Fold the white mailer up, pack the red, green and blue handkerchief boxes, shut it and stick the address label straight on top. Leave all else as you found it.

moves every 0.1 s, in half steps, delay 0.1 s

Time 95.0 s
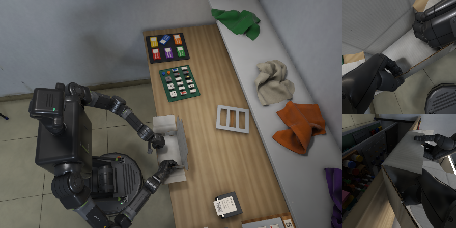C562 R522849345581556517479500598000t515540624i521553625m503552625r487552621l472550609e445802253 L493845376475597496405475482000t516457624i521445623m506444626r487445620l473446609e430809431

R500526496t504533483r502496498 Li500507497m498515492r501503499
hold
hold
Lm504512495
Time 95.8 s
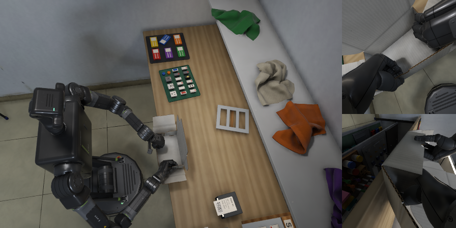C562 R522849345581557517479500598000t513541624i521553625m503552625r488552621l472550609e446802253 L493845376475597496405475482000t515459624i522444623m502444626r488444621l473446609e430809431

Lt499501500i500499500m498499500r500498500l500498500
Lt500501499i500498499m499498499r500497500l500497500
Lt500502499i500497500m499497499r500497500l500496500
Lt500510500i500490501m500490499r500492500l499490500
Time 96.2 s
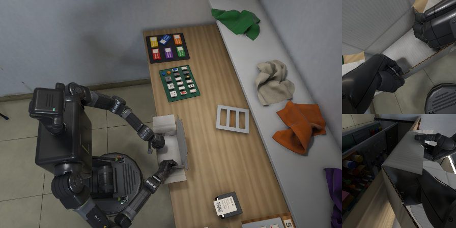C562 R522849345581557517479500598000t513541624i521553625m503552625r487552621l472550609e446802253 L493845376475597496405474482003t515461624i521443623m500442626r488443621l473443609e430809431

Lt500510501i500490502m502493500r500494500l499491500
Li500493502r500495501l500493500
Li500499501m501500500
L504494500t500503500i500500501m502499500r500497501l500497500
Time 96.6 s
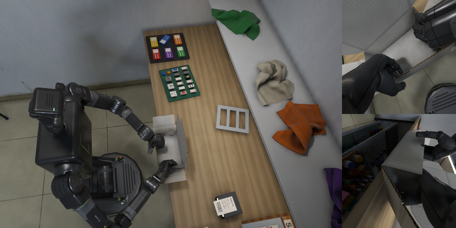C562 R522849345581557517479500598000t513541624i521553625m503552625r487552621l472550609e446802253 L493845376475597495405474482022t515470624i522433625m502434626r487436621l473434609e430809431

L506486501t500502500i499501500r500498500
L510470503t500505500i499497500m502496500r500495500l500495500
L514454503500502500500i500497500
L513444511498510496500t500505500i500496500m500496500r500496500l500496500
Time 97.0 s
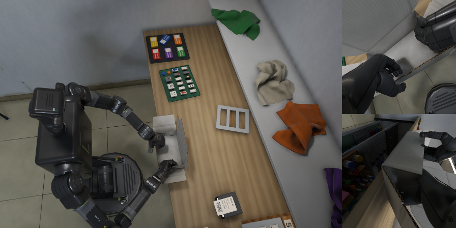C562 R522849345581557517479500598000t513541624i521553625m503552625r487552621l472550609e446802253 L495840376475597495405475482029t515475624i521431625m504431626r487431622l473429609e433808431

L506448519499522492500t500504500i500496500m500496500r500496500l500496500e508478537
L499454532497536486500t500504500i500496500m500496500r500496500l500496500
L492458541496548481500t500504500i500496500m500496500r500496500l500496500
L487464549494556477500t500504500i500497500m500496500r500496500l500497500
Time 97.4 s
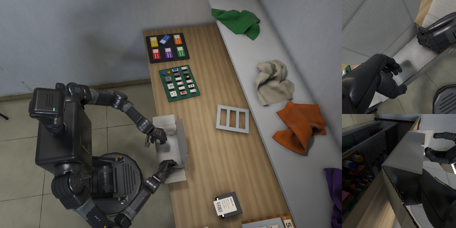C562 R522849345581557517479500598000t513541624i521553625m503552625r487552621l472550609e446802253 L495831380481598498402481499037t515479624i521427625m504427626r487427622l473424609e433804437

L486464553495560475500t500505500i500496500m500496500r500496500l500496500
L488470557495560475500m500496500r500496500l500496500
L493474568493558475500t500505500i500495500m500496500r500496500l500495500
L498482582492560477500m500496500r500497500
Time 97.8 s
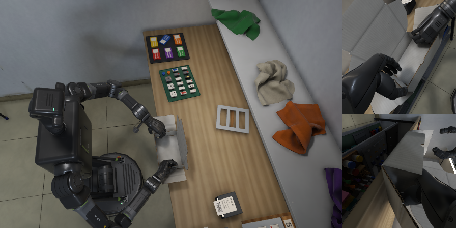C562 R522849345581557517479500598000t513541624i521553625m503552625r487552621l472550609e446802253 L493825391497600499408498538046t515484624i521423625m504422626r487422622l473420610e424799455

L504490597490560479500t500504500i500496500r500497500l500497500
L511496610490558481500t500503500i500497500m500497500r500497500l500497500
L516502614490552483500
L520506617490552483500t500503500i500498500m500497500r500497500l500498500
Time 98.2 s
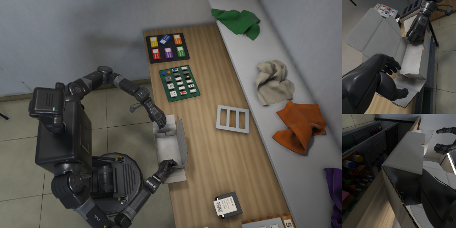C562 R522849345581556517479500598000t513541624i521553625m503552625r487552621l472550609e446802253 L494823410510599491430513571055t515488624i521418625m504418626r487418622l473415610e410787472

L524510617488552483500i500498500
L525518613486554480500l500499500
L525532593484550480500
L527548569484546478500
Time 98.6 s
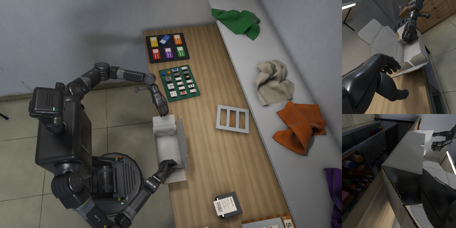C562 R522849345581556517479500598000t513541624i521553625m503552625r487552621l472550609e446802253 L498825432517596478461527588059t514490624i521416625m504416626r487416622l473413610e407783476

L528568541482540480500
L526574521484532482500
L518552504489520489500
hold
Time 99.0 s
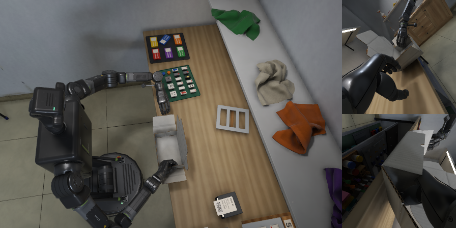C562 R522849345581556517479500598000t513541624i521553625m503552625r487552621l472550609e446802253 L503837440522590462487542590060t514491624i521416625m504416626r487416622l473413610e419790467

hold
hold
hold
hold
hold
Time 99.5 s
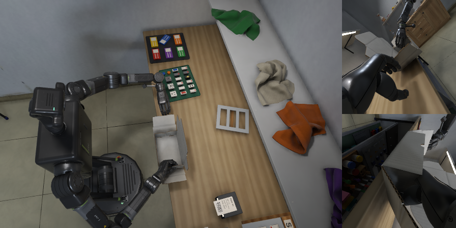C562 R522849345581556517479500598000t513541624i521553625m503552625r487552621l472550609e446802253 L504838440522589461490542590060t514490624i521416625m504416626r487416622l473413610e422790465

L502500496
hold
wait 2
L507500473502500500500
L512498447504498500500
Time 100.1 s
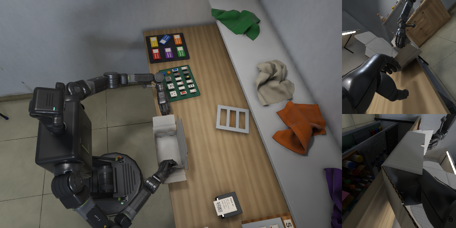C562 R522849345581556517479500598000t513541624i521553625m503552625r487552621l472550609e446802253 L504838439522589461490542590060t514490624i521416625m504416626r487416622l473413610e422790465

L513498429504498502500
L513496431504498502500
L513492435508498501500
L512486441510498501500
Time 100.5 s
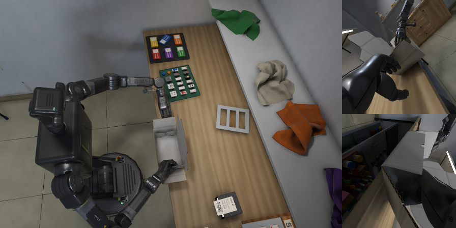C562 R522849345581557517479500598000t513541624i521553625m503552625r487552621l472550609e446802253 L505838428521591463488540591060t514491624i521416625m504416626r487416622l473413610e421793463

L512482445512498501500
L512480445512498503500
L511476449512498503500e514488503
L509474453512498503500m500499499
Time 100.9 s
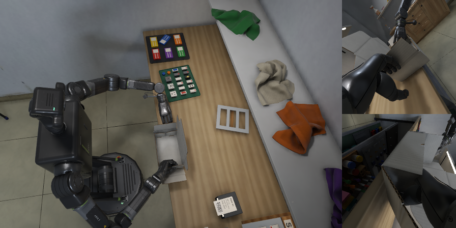C562 R522849345581557517479500598000t513541624i521553625m503552625r487552621l472550609e446802253 L507835418521593471487532594060t514491624i521416625m504416626r487416622l473413610e422793463

L508472457512498501500
L508470457512498501500
L509476455514498503500
L509486453518498504500t501499500l500501500
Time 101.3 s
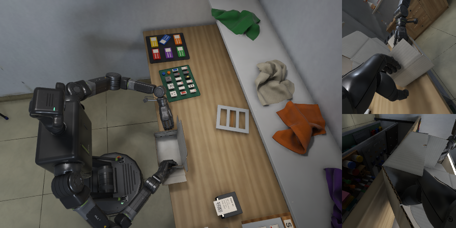C562 R522850345581556517479500598000t513541624i521554625m503552625r488551621l472550609e445802253 L509829408520596480485523596058t514491624i521417625m504418624r487416622l473413610e426790463

L509504449523498506500i500498500m500497501
L509520449529496507500t500498500m500498501r500501500l500502500
L509534455531496507500t500499500i500492501m500499501
L508538465528496505500i500492501
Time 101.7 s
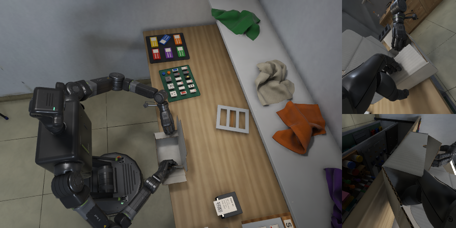C562 R522850346581556517479500598000t513541624i521554625m503552625r488552621l472550609e445802254 L510830401517598494482509598055t515490624i521423625m504416625r487416622l473414610e431788460

R503522490500500498500 L504528478518498504500i500492500m500501500
L503514490i501493500
Lm500501500
Lm500501500
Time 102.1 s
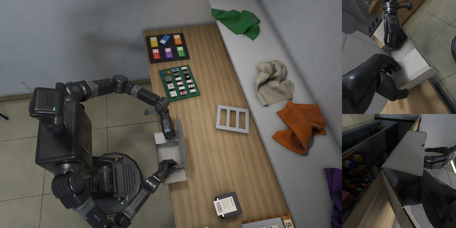C562 R522850346581556516480500598000t513541624i521554625m503553625r487552621l472550610e445803254 L510834397515599507480496598058t515489624i521416625m504416625r487416622l473415610e436788456

hold
L500508498502498500500i500499500r500502500l499501500
L499516494506498501500t500492500i500503500m500502500
L499524492508498503500t501483498i500508499m500504499r500504500l500503500
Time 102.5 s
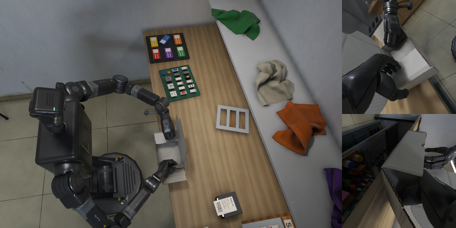C562 R522850346581556516480500598000t513541624i521554625m503553625r487552621l472550610e445803254 L510835397515599507480496598058t515489624i521415626m504417625r487417622l473416610e436788456

L501528492510498503500t502471494i500515498m500508498
L500530496510498503500t502473493i500516498m500510498r500506500l500505500
L500532498510498503500i500514498m500508499r500506500l500506500
L500538496510500503500t501487498i500506500m500503501
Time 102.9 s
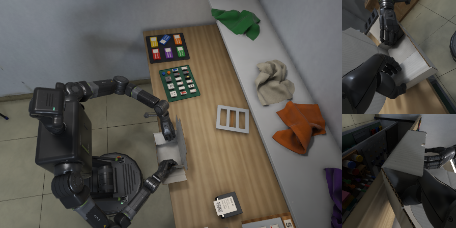C562 R522850346581556516480500598000t513541624i521554625m503553625r487552622l472550610e445803254 L510838397514598513478490597034t515474622i521425624m504425624r487421622l473419610e436789455

L500544496510500505500t502494500i500500501m500499501
L502546496508500505500t502495500
L504538498508498503500t502487498i500505500m500505500r500503500l500503500
L504536500508498503500t501485497i500507499r500506500l500506500
